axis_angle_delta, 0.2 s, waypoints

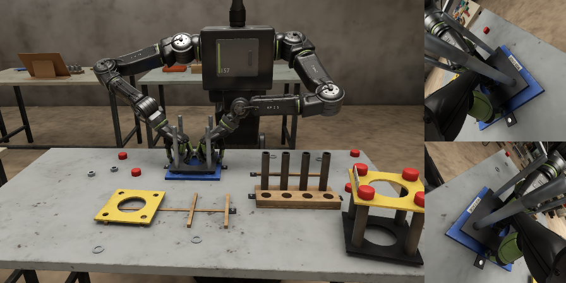R 333 -209 830, 14 0 -99, 1 100 0, 36, tips 15 18 124, 23 69 125, 10 69 126, -10 43 56, -22 42 51. L 333 -90 829, 14 1 -99, 1 100 1, 36, tips 16 -21 124, 23 -73 125, 7 -72 125, -10 -43 55, -22 -42 51. Base. Camera 1400 13 1359, -92 -9 -39, -8 100 -3

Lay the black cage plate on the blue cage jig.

right position: -0.1 -0.1 -0.1; rotation: -0.43 0.87 0.24 0.4; gripper: 5.5; thumb: 0.0 -1.1 -0.1; index: -0.1 1.5 0.0; middle: 0.0 1.5 -0.1; ring: 0.0 -0.2 0.4; little: 0.0 -0.2 0.4
left position: -0.1 0.1 -0.1; rotation: 0.39 0.82 -0.41 0.2; gripper: 5.6; thumb: -0.1 1.4 0.0; index: 0.0 -1.3 0.0; middle: 0.0 -1.3 0.0; ring: 0.0 0.2 0.4; little: 0.0 0.2 0.4
base: 0.0 0.0 0.0
